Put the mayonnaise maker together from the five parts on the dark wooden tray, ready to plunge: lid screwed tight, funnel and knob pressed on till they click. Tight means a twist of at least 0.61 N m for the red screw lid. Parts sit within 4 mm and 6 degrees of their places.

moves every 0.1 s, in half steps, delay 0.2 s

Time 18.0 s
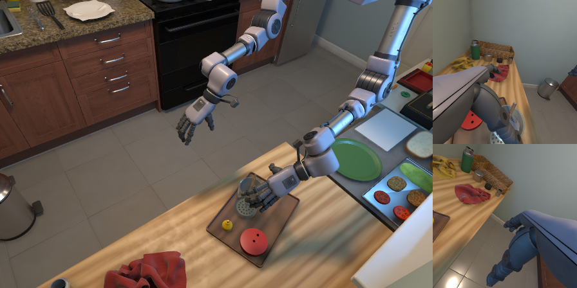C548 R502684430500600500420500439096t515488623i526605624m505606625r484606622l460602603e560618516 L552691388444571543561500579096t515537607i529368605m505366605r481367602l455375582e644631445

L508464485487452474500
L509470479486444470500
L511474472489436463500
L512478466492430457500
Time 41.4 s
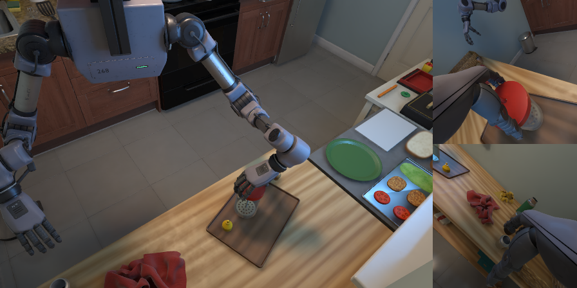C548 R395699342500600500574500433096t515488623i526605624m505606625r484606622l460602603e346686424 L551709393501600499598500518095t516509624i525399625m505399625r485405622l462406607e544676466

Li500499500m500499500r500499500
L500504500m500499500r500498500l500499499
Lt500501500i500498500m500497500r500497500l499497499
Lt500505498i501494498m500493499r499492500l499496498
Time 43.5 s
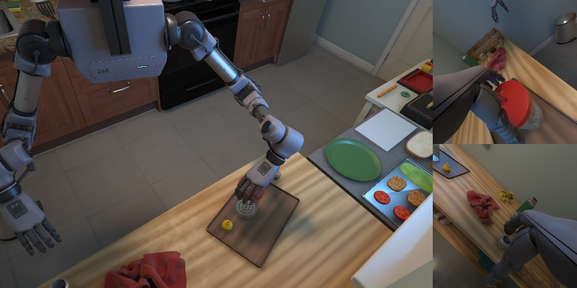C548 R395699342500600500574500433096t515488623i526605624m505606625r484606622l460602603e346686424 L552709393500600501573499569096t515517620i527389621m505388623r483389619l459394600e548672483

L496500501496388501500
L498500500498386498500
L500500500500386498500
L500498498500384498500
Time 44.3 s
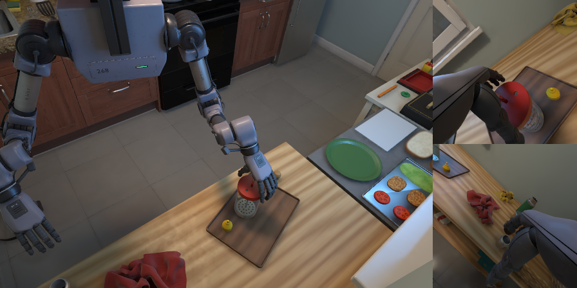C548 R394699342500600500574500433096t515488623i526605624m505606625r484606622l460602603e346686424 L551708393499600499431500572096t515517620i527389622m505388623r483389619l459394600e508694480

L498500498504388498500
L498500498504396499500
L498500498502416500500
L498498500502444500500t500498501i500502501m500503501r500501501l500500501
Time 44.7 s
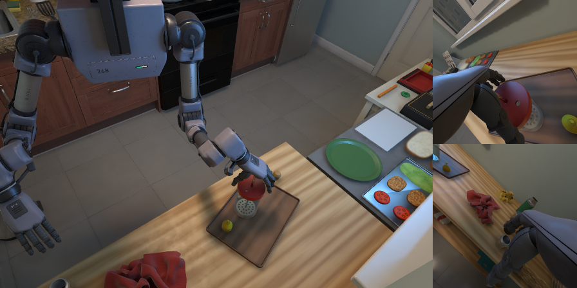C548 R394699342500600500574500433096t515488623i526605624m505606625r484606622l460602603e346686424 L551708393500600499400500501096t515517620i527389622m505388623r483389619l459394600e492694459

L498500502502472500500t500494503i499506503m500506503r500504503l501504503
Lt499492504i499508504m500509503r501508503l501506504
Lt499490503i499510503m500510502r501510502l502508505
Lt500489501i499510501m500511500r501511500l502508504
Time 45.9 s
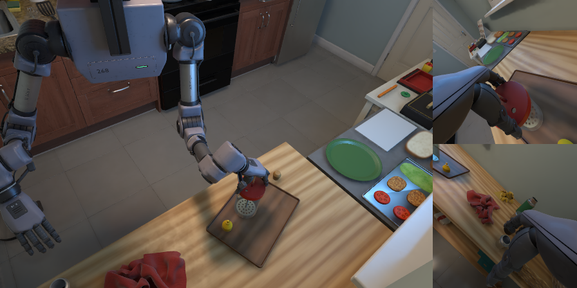C548 R394699342500600500574500433096t515488623i526605624m505606625r484606622l460602603e346686424 L551708393500600500409500459095t514508624i526397625m505398626r485402622l462404606e492691449

L498510502502568500500
L498510502500590500500
L500510502500604500500
L500510502500608500500
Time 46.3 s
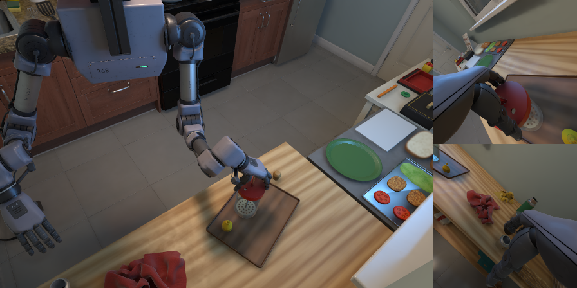C548 R395699342500600500574500433096t515488623i526605624m505606625r484606622l460602603e346686424 L551709393500600500401500488095t514510624i525400625m505399625r485404622l462406607e491694455

L500510502500610498500
L500510502498614498500
L500510502500614500500
L500510502500610502500
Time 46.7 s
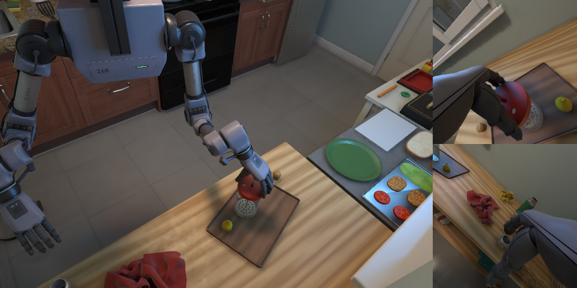C548 R394699342500600500574500433096t515488623i526605624m505606625r484606622l460602603e346686424 L551709393500600500419500558095t514510624i525400625m505400625r485405622l462406607e500696474

L500510500498610502500
L500510502498610502500i499512502m500505501
L500510502498612502500
L500510500500610502500
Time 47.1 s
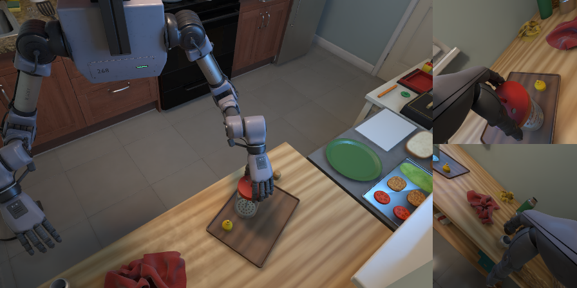C548 R395699343500600500574500433096t515488623i526605624m505606625r484606622l460602603e346686424 L551709393501600500485500599095t515510624i525400625m505400625r485405622l462406607e531684492

L500510500500612502500
L500510498498610502500
L500508500499608504500
L498508500500602502500
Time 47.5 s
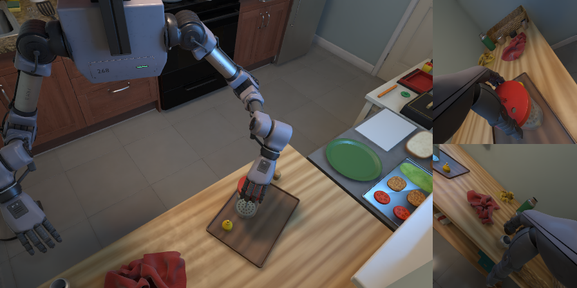C548 R395699343500600500574500433096t515488623i526605624m505606625r484606622l460602603e346686424 L551709393501600501559499581095t516509624i525399625m505399625r485405622l462406607e547673488

L498508498500582502500
L498508498500556502500t499482503i499511502m500505500
L496508501502530502500t500494501i500504501m500502500
Lt500501500i500499500m500499500
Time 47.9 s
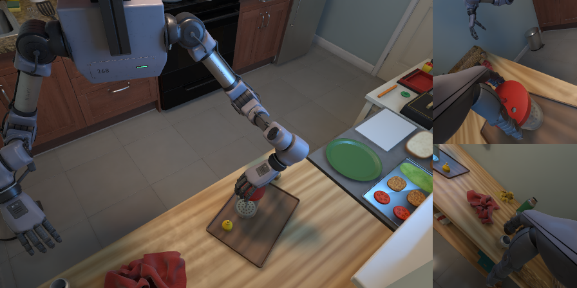C548 R395699342500600500574500433096t515488623i526605624m505606625r484606622l460602603e346686424 L551709393501600499597500526095t516509624i526399625m505399626r485405622l462406607e544675468

Lr500499500l500499500
L500506500500500502500t499500500i500499500m500498500r500498500l500498500
Lt500499500i500499500
Lt500501500i500498500m500497500r500496500l499498499
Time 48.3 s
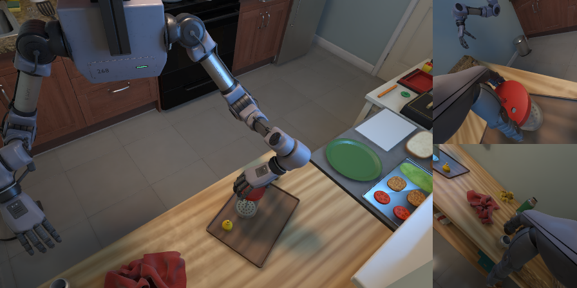C548 R395699342500600500574500433096t515488623i526605624m505606625r484606622l460602603e346686424 L551710393500600500599500513096t516512623i526397625m505398626r485404622l462406607e542676463

Lt500505497i501493497m500493498r499492500l499495498
Lt499507496i501492496m500492497r499487498l499493497
Li501493497r499489497l499494497
Lt499502499i501494496l499495497
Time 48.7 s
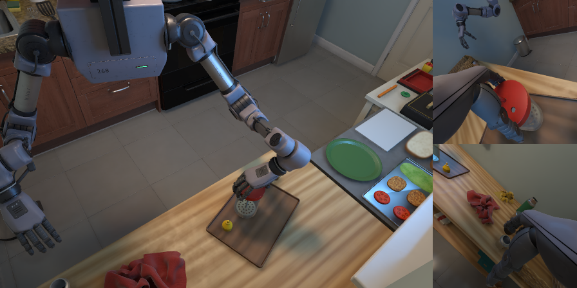C548 R395699342500600500574500433096t515488623i526605624m505606625r484606622l460602603e346686424 L551710393500600500599500513096t516514622i526392624m505394625r484399622l461403606e542676463

Li500497498r500498499l499493496
Lt500499501i500501500l499494496
Ll499496497
Li500497498
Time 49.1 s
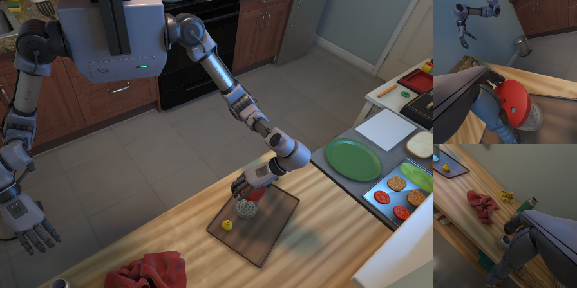C548 R395699342500600500574500433096t515488623i526605624m505606625r484606622l460602603e346686424 L551710393499600500599500513096t515518620i527389622m505388623r483389619l460397603e542676463

Li500496497
L500500500i501496497
L500500500500498500500i501495496l500498498
L500500500500484500500i501495495
L500498502500464498500i500499498
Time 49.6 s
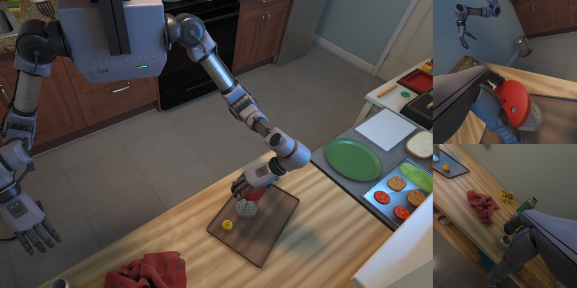C548 R395699342500600500574500433096t515488623i526605624m505606625r484606622l460602603e346686424 L551710393499600500599501513096t515517620i526391623m505388623r483389619l460396602e542676463

L502494502500434498500i500501501l500498498
L502492502500408500500
L500492500500394500500
L498496500498390500500l499498498
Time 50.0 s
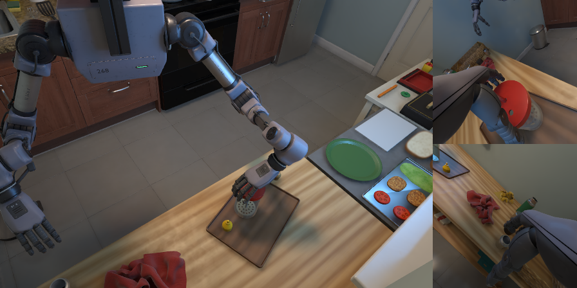C548 R395699342500600500574500433096t515488623i526605624m505606625r484606622l460602603e346686424 L551710393501600501589499545096t515517620i527388621m505388623r483389619l460397603e545675472

L498500500498390500500
L498500500498390500500
L498500498498388500500l499498498
L498500498498388498500
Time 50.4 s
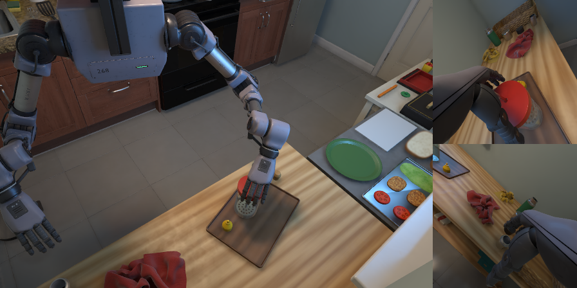C548 R395699343500600500574500433096t515488623i526605624m505606625r484606622l460602603e346686424 L551709393500600502531498595096t515517620i527389622m505388623r483389619l460398603e547673492

L500500500498386498500
L500500500500388498500
L500500500502388498500l499496498
L498500500502386500500
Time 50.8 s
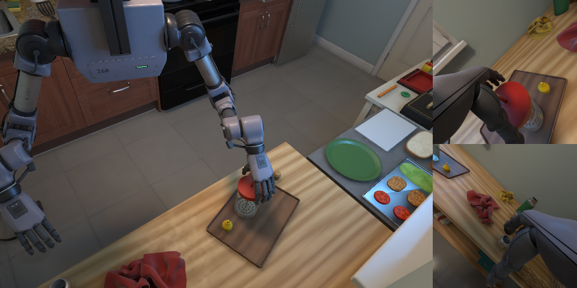C548 R394699342500600500574500433096t515488623i526605624m505606625r484606622l460602603e346686424 L551709393499600499455500589096t515517620i527389622m505388623r483389619l461399604e523688490

L496500501502386500500l499497498
L498500500504386499500l499497498
L498500498504390498500
L498500498502394498500
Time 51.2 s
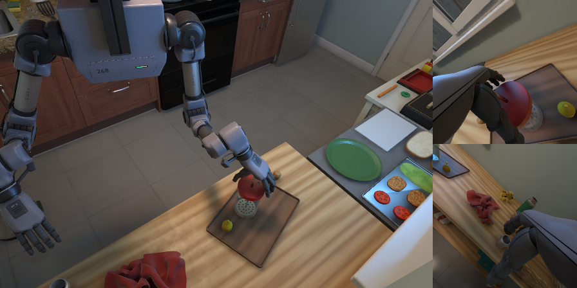C548 R394699342500600500574500433096t515488623i526605624m505606625r484606622l460602603e346686424 L551709393499600499404499530096t515517620i527389622m505388623r483389619l460397602e497696469

L498500498502418500500
L500498500502444500500t500498501i500502501m500502501r500502501l501504502
L500498500502472500500t500494503i499506503m500506503r501506503l501506504
L498500500502490500500t500491504i499508504m500509503r501509502l502507504
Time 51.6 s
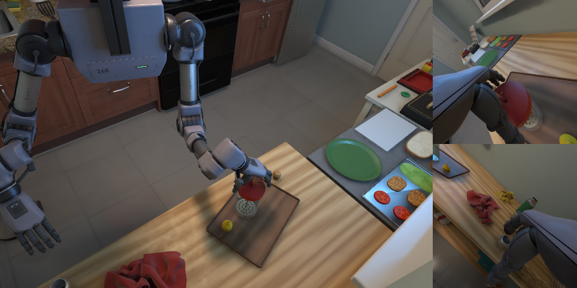C548 R395699342500600500574500433096t515488623i526605624m505606625r484606622l460602603e346686424 L551709393500600499406499465096t515517620i527389622m505388623r483389619l460395602e492693452

Lt500489503i499510503m500510502r501510501l501504502
Lt500489501i499511501m500511500r501510500
Lt500498501i500502501m500499500r500503500l500499500
Lt500489503i500503501m500500501
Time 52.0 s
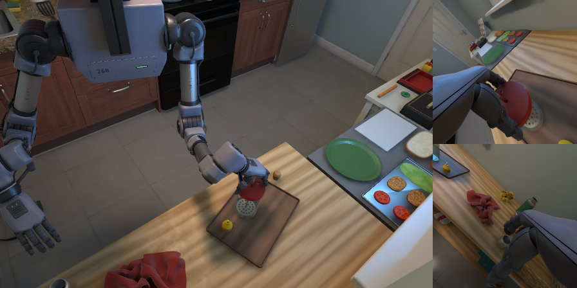C548 R395699342500600500574500433096t515488623i526605624m505606625r484606622l460602603e346686424 L551709393500600500410500457096t515510624i526397625m505398626r484399621l462404606e493691449

Lt500479504i500507502m500503501
L500502500500502500500t500476504i499511503m500506501
L500506502500508500500t500476504i499514503m500508500l500499500
L500510502500516500500m500509500r500502500l500501500
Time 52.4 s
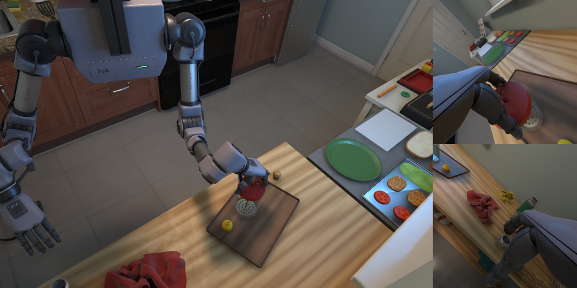C548 R394699342500600500574500433096t515488623i526605624m505606625r484606622l460602603e346686424 L551708393500600500410500457096t515508624i526396625m505398626r485401621l462404606e493691449

L500512502500530500500
L498512502502546500500t501476504
L499512504502574500500
L499512504500598500500
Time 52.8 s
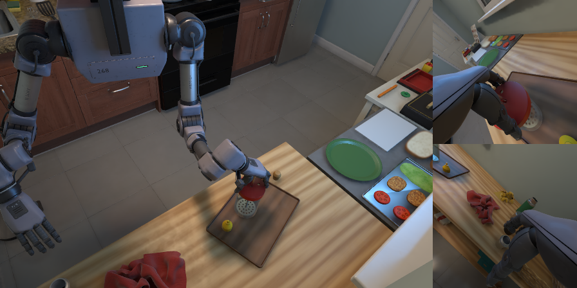C548 R395699342500600500574500433096t515488623i526605624m505606625r484606622l460602603e346686424 L551709393500600499404500471095t514509624i526398625m505399625r485403621l462405606e492692451

L501512504500612500500t503475504i499511503
L500512502500616500500
L500510502500618500500
L500510502500616500500
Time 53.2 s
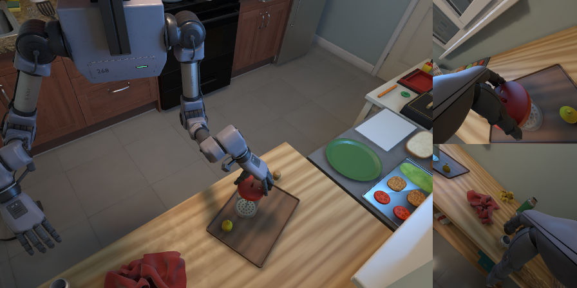C548 R394699342500600500574500433096t515488623i526605624m505606625r484606622l460602603e346686424 L551709393500600500407500537096t515509624i526397625m505399625r485403621l462405606e494695465

L500512502500618500500m500506501
L498512502500616500500
L498510502500616502500
L498512500500616502500
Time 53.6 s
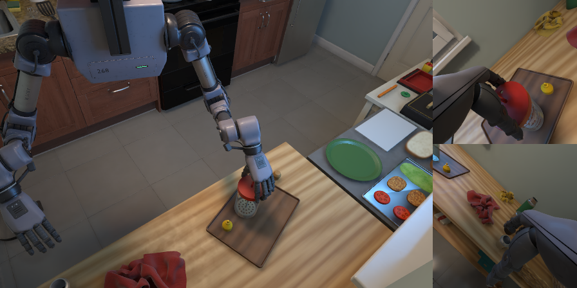C548 R395699343500600500574500433096t515488623i526605624m505606625r484606622l460602603e346686424 L551709393501600500463500593096t516510624i526398625m505400626r485403621l462405606e518691487

L500512502500614502500
L500512502502612502500
L500510500502616502500
L496512501500614502500t497475503i499513503m500506500
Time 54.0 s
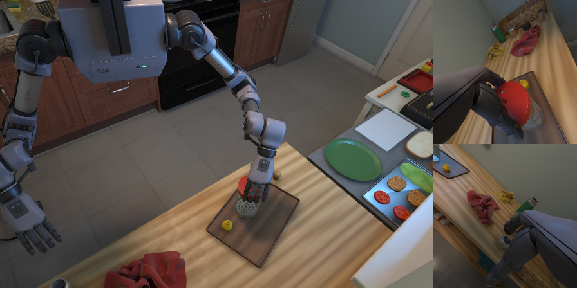C548 R395699343500600500574500433096t515488623i526605624m505606625r484606622l460602603e346686424 L551709393501600500543499590096t517509624i526397625m505400626r485403621l462405606e544674493

L495512505500608502500
L497510504502594502500
L498504502504568501500t498478503i499515504m500509501
L498500502502534500500
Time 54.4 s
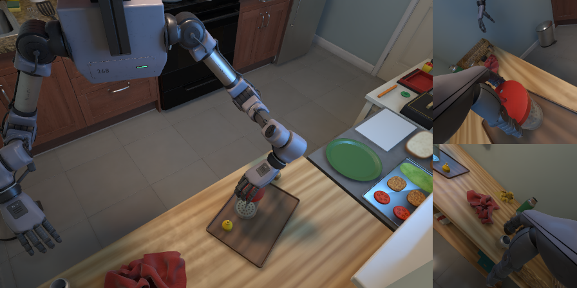C548 R395699342500600500574500433096t515488623i526605624m505606625r484606622l460602603e346686424 L551710392500600499593500536095t516507625i526395625m505397625r485403621l462405606e546675475

L498500502502514500500
L500502502
hold
hold
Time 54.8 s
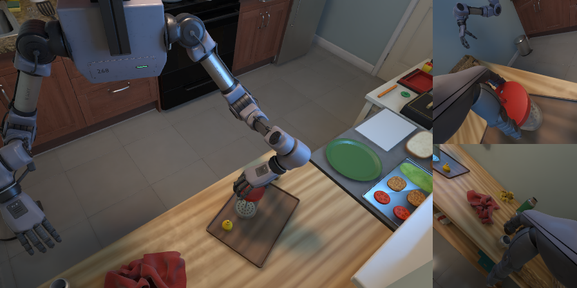C548 R395699343500600500574500433096t515488623i526605624m505606625r484606622l460602603e346686424 L551709393500600500599500514095t514508624i526397625m505398626r485403621l462405606e543676464

Lt501483503i500510502m500506500l500501501
Lt500494501i500503501m500502500l500500501
Lt500501500i500499500m500499500
Lr500499500l500499499
Lt500501500i500501500r500498500
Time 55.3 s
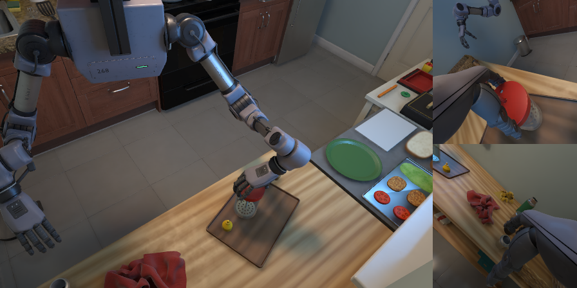C548 R395699342500600500574500433096t515488623i526605624m505606625r484606622l460602603e346686424 L551709393500600501599500514096t514508624i526395625m505397625r485403621l462405607e543676463

Li500499500m500499500l499496498
Lt500502500i500497499m500497500r500496500l499494497
Lt500506497i501491495m500493498r499492500l498492496
Lt501511494i502487492m500491496r499487496
Lt501508496i501493495r499489496l498493496
L500498500500498500500t501504498i500499498l499494497
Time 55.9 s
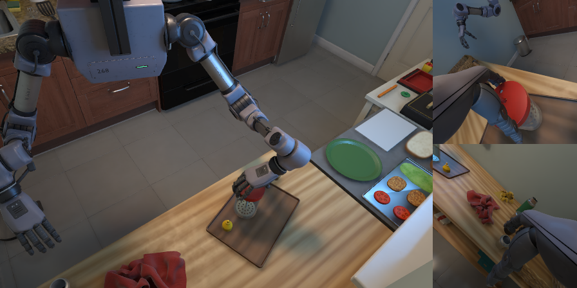C548 R395699342500600500574500433096t515488623i526605624m505606625r484606622l460602603e346686424 L551709393500600501599500514096t514513622i526392623m505393625r484398622l462404606e543676463

L500492500500484500500i500503501l498490494
L500482502500466500500
L500466502500436500500i500501501
L500452502500410500500t500499500
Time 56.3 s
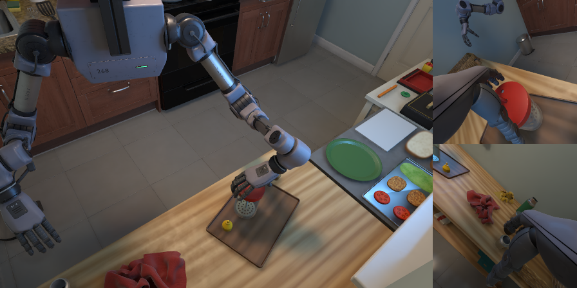C548 R394699342500600500574500433096t515488623i526605624m505606625r484606622l460602603e346686424 L551708393500600501598500521096t515520620i527387620m505387622r483387618l459394601e543676465

L500444502498396500500t500499500
L498442500498398500500
L494438499498418500500
L491434495496446502500
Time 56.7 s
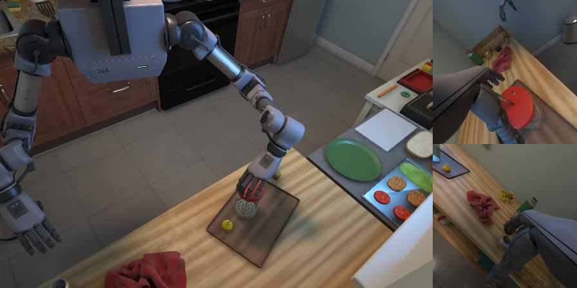C548 R395699343500600500574500433096t515488623i526605624m505606625r484606622l460602603e345686424 L551700393501600501574499568096t515519619i527387620m505387622r483387618l459391599e552668483

L488420485
L480412472500498500500
L466438454500510500500
L452478440500514500500
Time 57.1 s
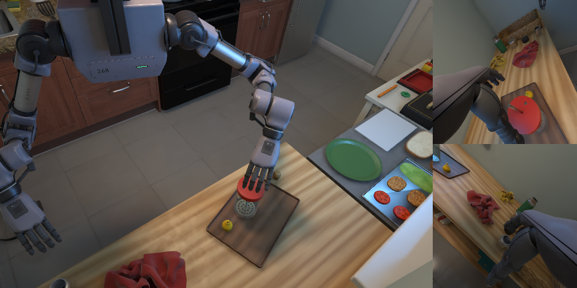C548 R395699343500600500574500433096t515488623i526605624m505606625r484606622l460602603e346686424 L549684391500600500540500592096t515519619i527387620m505387622r483387618l459391599e560657492

L452506444500514500500
L462512454500512500500
L481512474500510498500
hold
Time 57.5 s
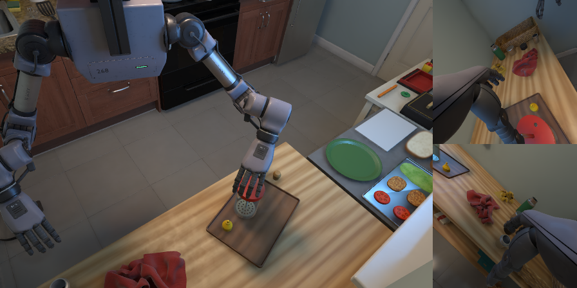C548 R394699342500600500574500433096t515488623i526605624m505606625r484606622l460602603e346686424 L541679380500600500548500588096t515519619i527387620m505387622r483387618l459391599e547674470

hold
hold
hold
B499500505
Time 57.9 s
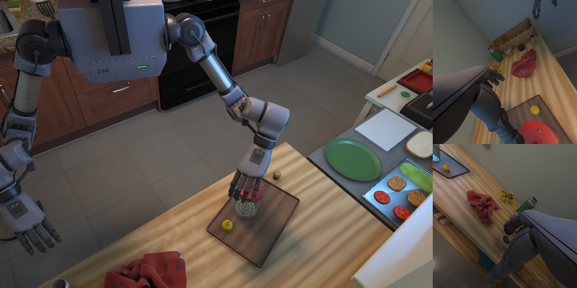C548 R395699343500600500574500433096t515488623i526605624m505606625r484606622l460602603e346686424 L539680378500600500550500586096t515519619i527387620m505387622r483387618l459391599e540678463

B495500516
B491500532
B486499547
B483498560
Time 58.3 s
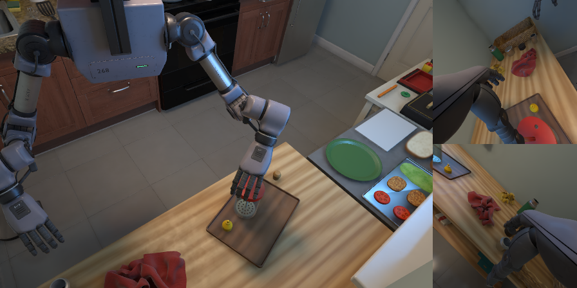C548 R398699342500600500576500435096t515488623i526605624m505606625r484606622l460602603e346686423 L541680382500600500548500588096t515519619i527387620m505387622r483387618l459391599e540678466

B480498568
B479498573
B478498577
B479497576
